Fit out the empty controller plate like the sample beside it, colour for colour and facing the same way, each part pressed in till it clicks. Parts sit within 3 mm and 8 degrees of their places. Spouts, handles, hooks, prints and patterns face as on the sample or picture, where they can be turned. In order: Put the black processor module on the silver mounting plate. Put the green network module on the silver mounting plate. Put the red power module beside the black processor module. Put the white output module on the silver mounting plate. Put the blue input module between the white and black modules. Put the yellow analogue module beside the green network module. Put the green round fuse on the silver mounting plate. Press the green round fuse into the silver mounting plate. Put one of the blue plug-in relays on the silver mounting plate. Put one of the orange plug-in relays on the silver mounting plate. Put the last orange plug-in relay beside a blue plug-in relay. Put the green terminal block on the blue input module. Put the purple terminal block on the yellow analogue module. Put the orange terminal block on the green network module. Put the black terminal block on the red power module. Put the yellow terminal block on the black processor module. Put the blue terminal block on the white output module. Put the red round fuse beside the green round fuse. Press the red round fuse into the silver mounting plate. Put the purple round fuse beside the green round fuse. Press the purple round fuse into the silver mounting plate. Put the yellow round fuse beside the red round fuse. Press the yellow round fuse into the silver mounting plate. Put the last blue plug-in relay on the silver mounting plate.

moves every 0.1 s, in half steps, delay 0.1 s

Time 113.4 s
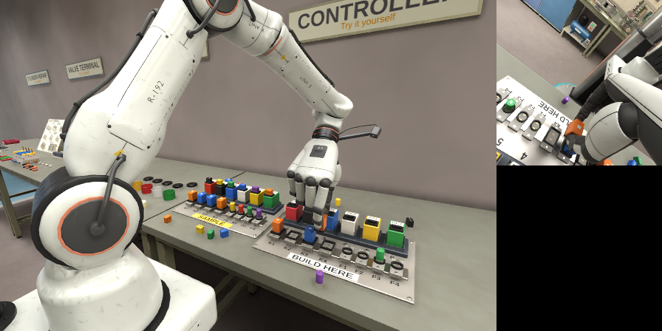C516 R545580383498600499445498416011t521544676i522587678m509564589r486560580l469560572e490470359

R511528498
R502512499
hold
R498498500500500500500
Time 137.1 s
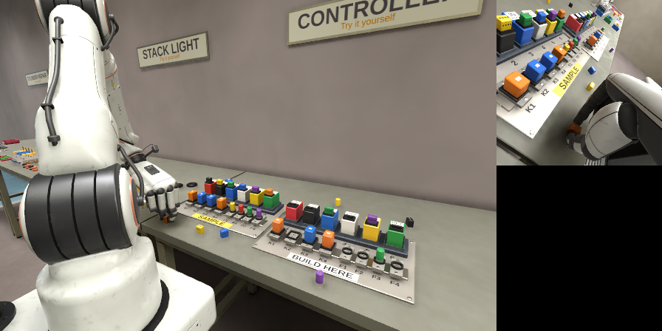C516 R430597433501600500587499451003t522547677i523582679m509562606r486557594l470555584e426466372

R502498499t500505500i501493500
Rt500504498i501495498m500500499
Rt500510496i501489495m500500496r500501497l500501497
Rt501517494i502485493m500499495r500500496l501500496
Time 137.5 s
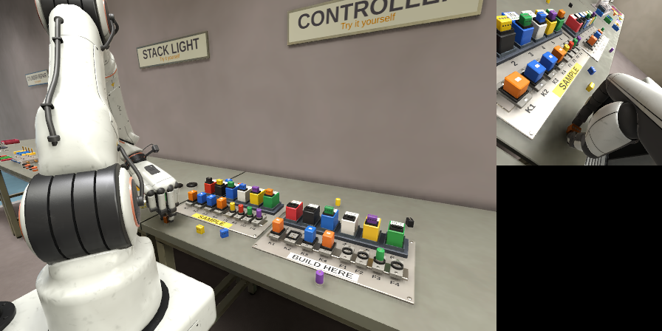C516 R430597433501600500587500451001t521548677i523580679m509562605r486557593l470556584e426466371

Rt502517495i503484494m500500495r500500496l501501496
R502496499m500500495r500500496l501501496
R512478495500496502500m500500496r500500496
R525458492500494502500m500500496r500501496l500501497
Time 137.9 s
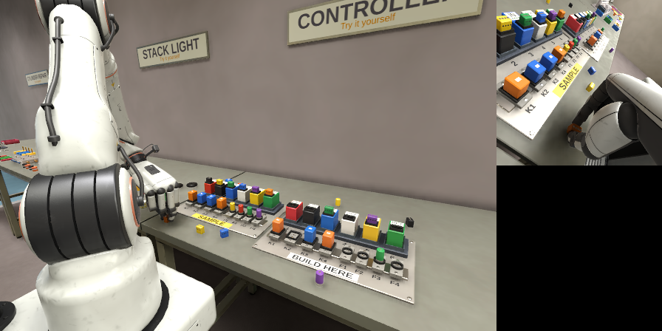C516 R431595433500600500588500452000t521549676i524579678m509562597r486557587l470557578e427465370

R549444483500488500500m500500496r499501496l500501497
R572442476500480498500m500500496r499501496l500501497
R587446471500478498500t503516495m500500496r500501496l500501497
R591452470500478498500
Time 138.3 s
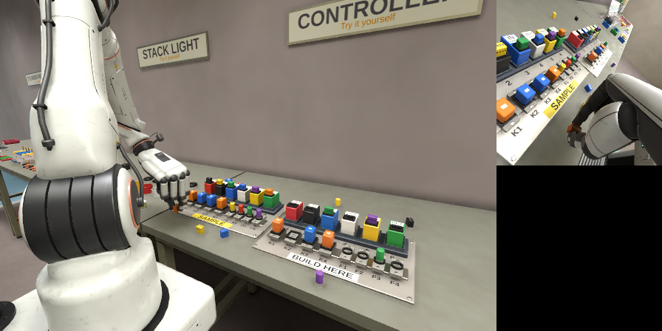C516 R445583428499600500593501464000t521549676i524579678m509562592r486558582l469559574e435457357

R594456469499476498500m500501497r500502498l500501498
R594460467499476498500
R596464468500476498500
R598468470501474496500m500501499r499502499
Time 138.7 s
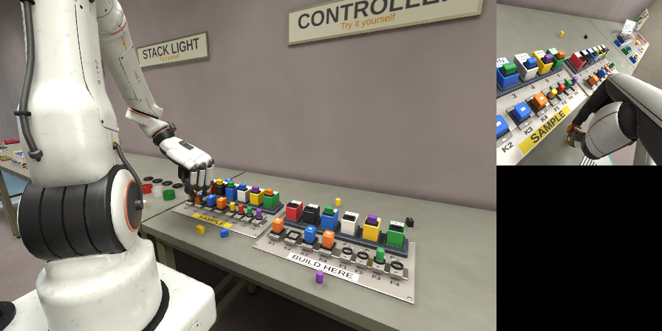C516 R463576422499600500598501479000t521550676i524579678m509563590r486560580l469560573e441452343

R598470468499474496500
R598472468499476496500
R598474468501476496500
R593478471501476496500
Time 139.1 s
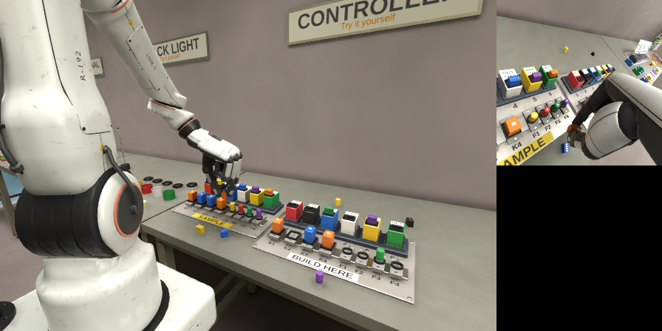C516 R487569415499600499600501501001t521550676i524579678m509564589r486561580l469560572e445450323

R585482471501478496500
R580484474501480494500
R578486475501482494500
R574488476501482496500
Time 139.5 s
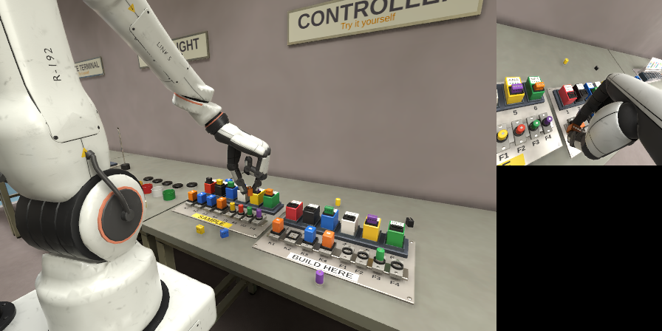C516 R504566409500600500599500517001t521550676i524579678m509564589r486561580l469560572e441451315

R574490476501482496500
R574490476501482496500
R574492476501482496500
R575492477500480498500
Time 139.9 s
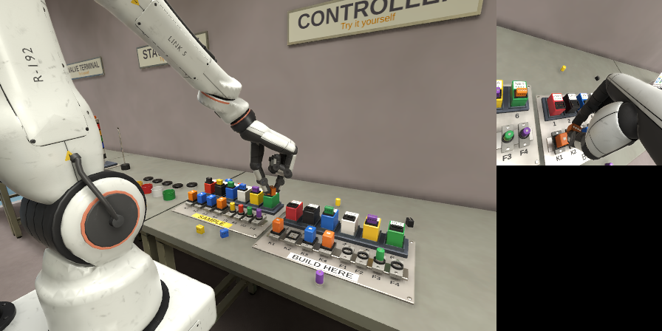C516 R520564404500600500595500531001t521550676i524579678m509564589r486561580l469560572e438451315

R580494476500480498500
R582496474501480496500t504516495
R576496475501482496500
R569498477500484498500
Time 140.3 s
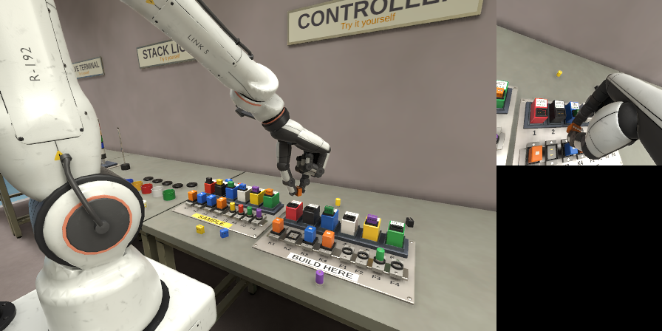C516 R536563399500600500589500545001t522550676i524579678m509564589r486561580l469560572e440450321

R564498480500484498500
R562500480501484496500
R563502478501486496500
R563504478500486498500
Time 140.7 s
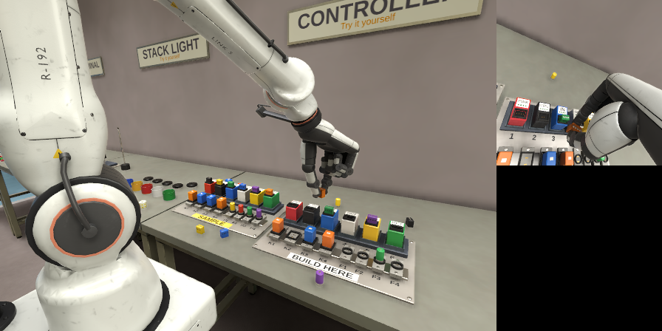C516 R550564395501600500583499556001t522550676i524579678m509564589r486561580l469560572e448450326

R562504480500484498500
R567506479500482498500
R576510475500480498500
R583514473500478498500
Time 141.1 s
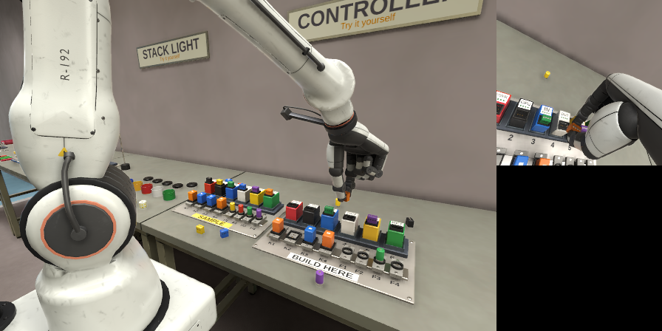C516 R565565390501600500575499567001t522550676i524579678m509564589r486561580l469560572e460451331

R587520471503478497500
R589526470503476497500
R580534474500478498500
R562540480500484498500
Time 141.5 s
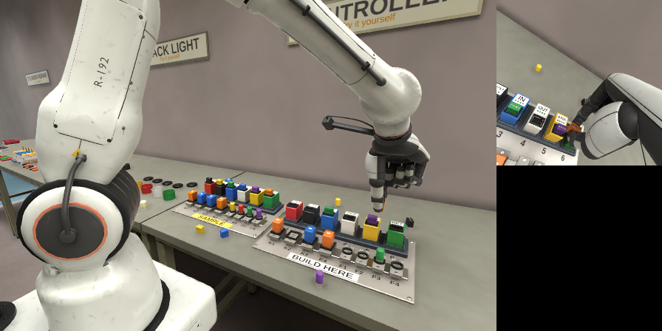C516 R584571384501600501562498579001t522550676i524579678m509564589r486561580l469560572e480458333

R541536485500490498500
R521526491500494498500
R507512498
hold
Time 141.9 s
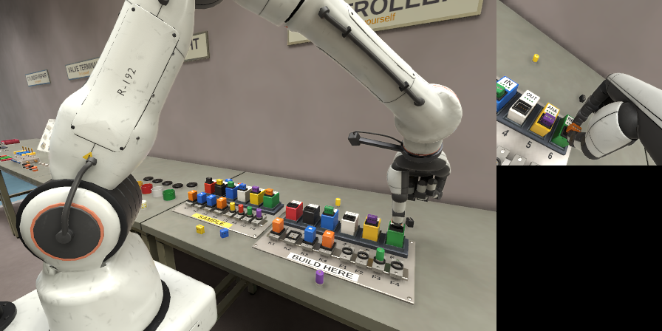C516 R590577382501600502557498582001t522550676i524579678m509564589r486561580l469560572e488461333

hold
hold
R498498500500500498500
hold
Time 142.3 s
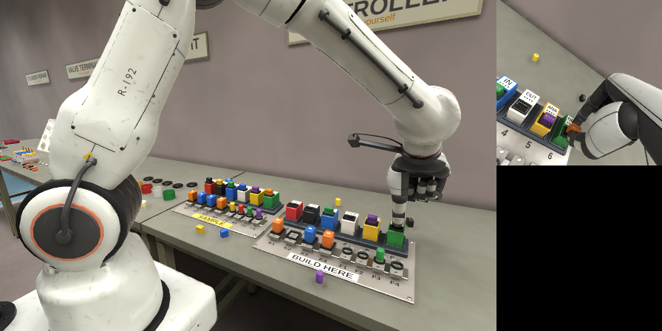C516 R591577382502600502558498582001t522550676i524579678m509564589r486561580l469560572e488462333

R498500500
R496504499499500498500
R497508497
R499512498
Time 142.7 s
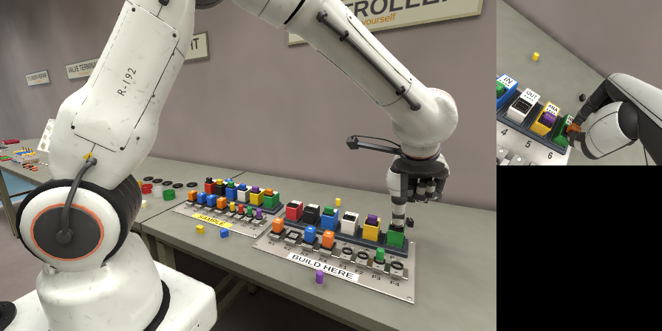C516 R590578382503600501557497582001t522550676i524579678m509564589r486561580l469560572e488462333

R498514500
R498510500
R498506500
hold
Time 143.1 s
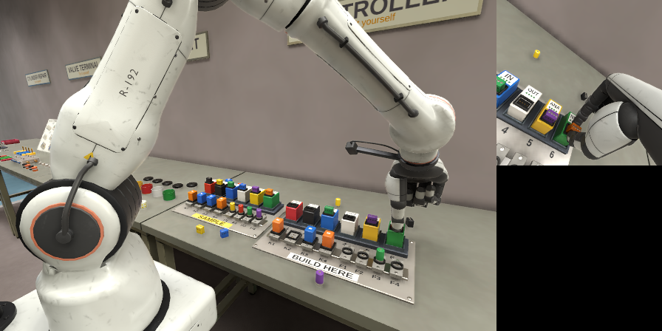C516 R590581382503600501557497582001t523550676i524579678m509564589r486561580l469560572e489462334

hold
R498510500t503519494i502482493
R498516500t504524492i503477491
R496522499t504525491i504476490
R497530497
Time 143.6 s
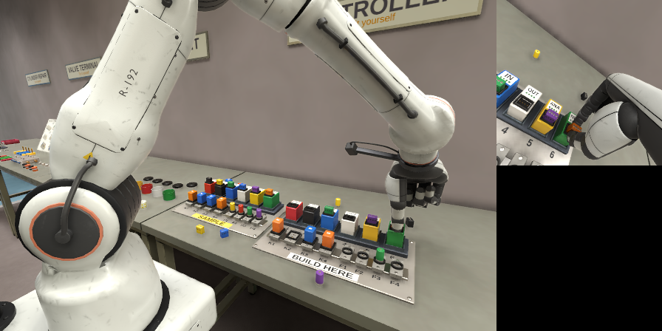C516 R590581382503600501557497582000t522550676i523579678m509564589r486561580l469560572e489462334

Rt501525491i504475490
R496528499
hold
hold
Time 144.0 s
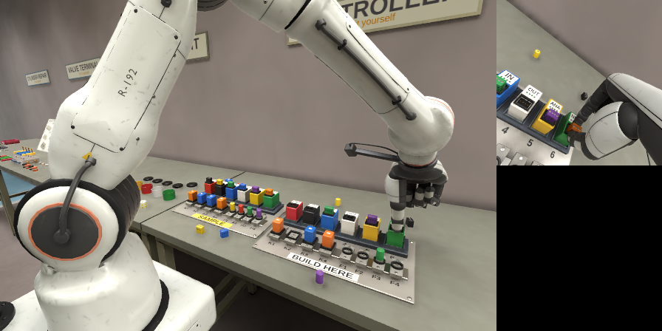C516 R590581382504600502558496582000t522550676i523579678m509564589r486561580l469560572e489462334

R497518497t501513496i502487495
R497508497t501500500i500499500
R499504498t500499500i500501500
R499500498t500498500i500501500
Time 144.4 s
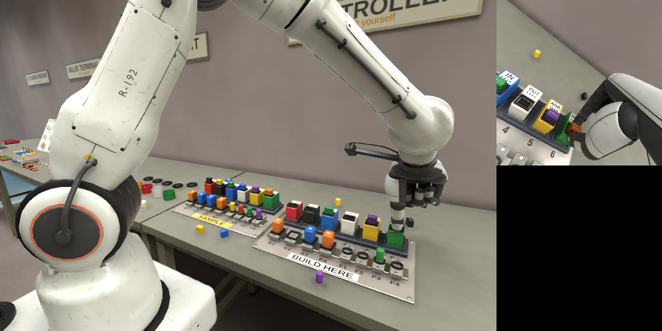C516 R590581382503600501557497582003t522548676i523580678m509564589r486561580l469560572e489462334

Rt500498500i500502500
R498496500t500498500i500502500
R500476500500498500500t500492500i499511499m500497504r500497504l501497503
R504454507500496500500t500486500i498519499m500497507r501496505l500498504
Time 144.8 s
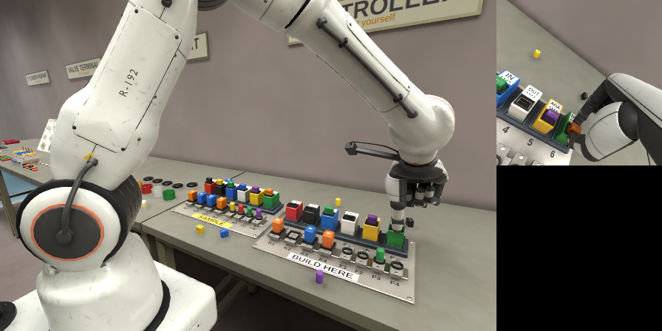C516 R590579382503600501557497582008t522545676i523585678m509563590r486560581l469559573e488462333

R525450526500490500500i499515500m500501508r500498508l501497508
R544464548500484502500t499495501i499507501m500500505r500499506l500499505
R556488559500480502500m500500503
R557508561500478502500i500499500m500500503r500500503l501500502
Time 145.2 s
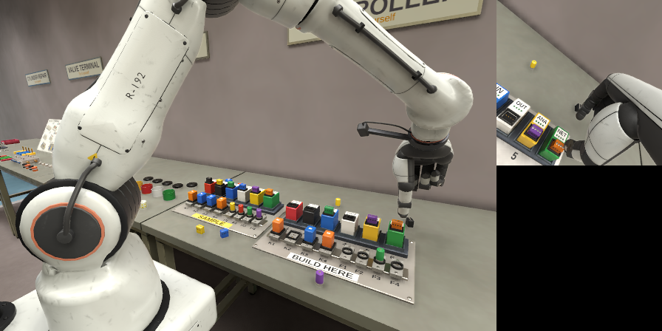C516 R599572391502600501548498588026t521534677i521600678m509562598r486557589l469556580e495466337

R557526563500478500500m500500503r500500503l501500502
R556540559500480500500m500500503r500500503l501500502
R549548553502482500500m499500503r500500503l500500503
R546552550502482499500m499500503
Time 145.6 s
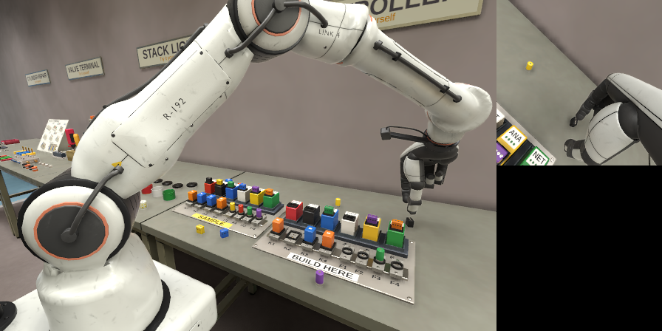C516 R610578402500600499535501594025t521534677i521599678m509561601r486557592l470556582e507478342

R541548543502484499500m500500503
R534542537502488499500m500500503
R525534526502492499500m500501502
R512522517500496498500
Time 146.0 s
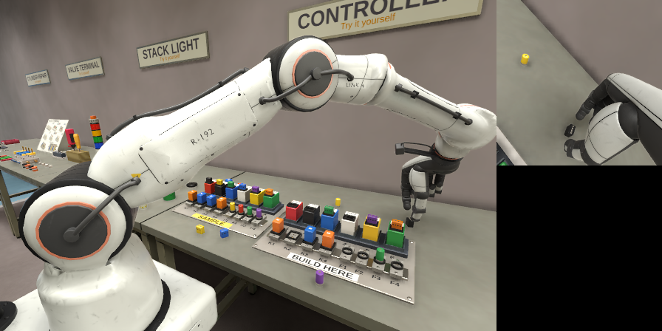C516 R619589412499600500523501597025t521534677i522600678m509561605r486557594l469556584e521500349

R506508508500498498500
R500500502
hold
hold
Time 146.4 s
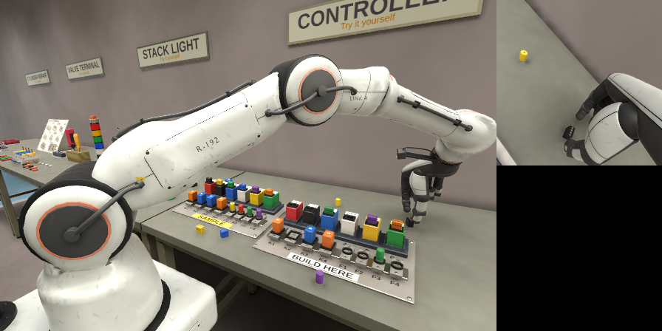C516 R620591413500600499522501597025t521534677i522600678m509562605r486557594l469556584e522502349

hold
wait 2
R496496499
hold
hold
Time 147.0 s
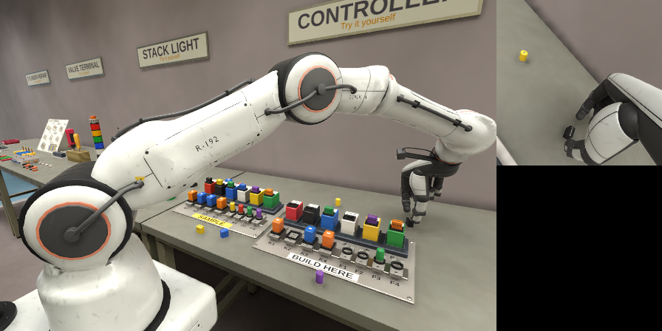C516 R620591413500600500523500597025t521534677i522600678m509562605r486557594l469556584e522502349

hold
R498506500t501505500i500497500
R498514500500498498500t501507500i500495500
R497518497i500495500
